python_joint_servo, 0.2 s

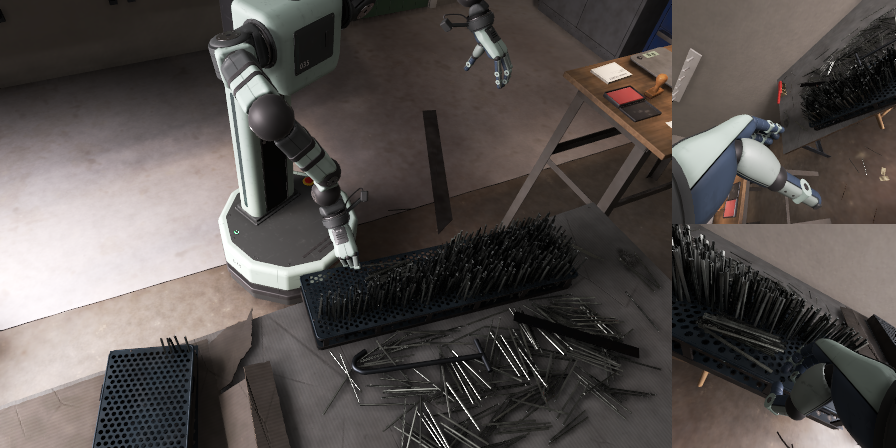R joints 104 27 27 109 30 44 29, 509 -225 71, 22 29 -93, 76 -65 -2, 7, tips 14 25 91, 15 53 92, 5 37 62, -8 34 55. L joints 152 41 48 113 60 -8 -23, 504 221 409, 0 0 -100, -100 0 0, 81, tips 13 10 103, 18 -89 104, 3 -89 105, -11 -90 102. Torso joints 623. Base. Camera 987 -880 1161, -42 49 -76, 73 68 4
right.servo_j([1.811, 0.475, 0.476, 1.900, 0.521, 0.775, 0.507])
right.gripper.move(0.007)
right.move_thumb(0.014, 0.025, 0.091)
right.move_index(0.015, 0.053, 0.092)
right.move_middle(0.005, 0.037, 0.062)
right.move_ring(-0.008, 0.034, 0.055)
left.servo_j([2.654, 0.713, 0.829, 1.977, 1.041, -0.133, -0.395])
left.gripper.move(0.081)
left.move_thumb(0.013, 0.010, 0.103)
left.move_index(0.018, -0.089, 0.104)
left.move_middle(0.003, -0.089, 0.105)
left.move_ring(-0.011, -0.090, 0.102)
torso.move(0.623)
base.move(0.000, 0.000, 0.000)

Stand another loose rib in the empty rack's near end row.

right.servo_j([1.804, 0.503, 0.449, 1.897, 0.440, 0.809, 0.473])
right.gripper.move(0.005)
right.move_thumb(0.014, 0.024, 0.091)
right.move_index(0.015, 0.052, 0.092)
right.move_middle(0.005, 0.037, 0.063)
right.move_ring(-0.009, 0.034, 0.055)
